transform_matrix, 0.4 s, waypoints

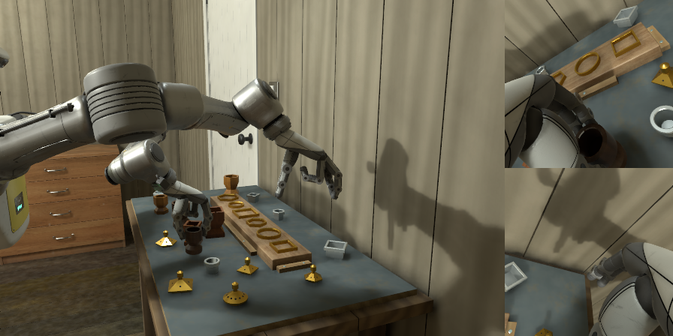R 751 -309 1047, 0 0 -100, 91 -42 0, 104, tips 9 -10 133, 26 112 135, 7 113 135, -11 44 71. L 530 -112 912, 0 0 -100, -97 -26 0, 37, tips 14 -22 134, 26 -77 135, 7 -75 135, -11 -45 64. Base. Camera 335 -1102 1295, 33 92 -21, 94 -34 -1
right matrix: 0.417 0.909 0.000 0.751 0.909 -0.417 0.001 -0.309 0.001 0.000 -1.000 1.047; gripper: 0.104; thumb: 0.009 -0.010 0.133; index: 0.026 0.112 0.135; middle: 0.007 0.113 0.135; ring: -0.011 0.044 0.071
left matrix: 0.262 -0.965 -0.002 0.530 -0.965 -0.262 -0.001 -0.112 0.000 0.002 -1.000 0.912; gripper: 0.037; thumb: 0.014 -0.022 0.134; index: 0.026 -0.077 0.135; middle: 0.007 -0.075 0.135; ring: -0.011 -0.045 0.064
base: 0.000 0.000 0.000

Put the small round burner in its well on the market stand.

right matrix: 0.417 0.909 0.000 0.751 0.909 -0.417 0.000 -0.309 0.000 0.000 -1.000 1.047
left matrix: 0.262 -0.965 -0.003 0.563 -0.965 -0.262 0.000 -0.064 -0.001 0.003 -1.000 0.979; gripper: 0.022; thumb: 0.014 -0.029 0.133; index: 0.025 -0.072 0.134; middle: 0.007 -0.074 0.135; ring: -0.011 -0.046 0.062
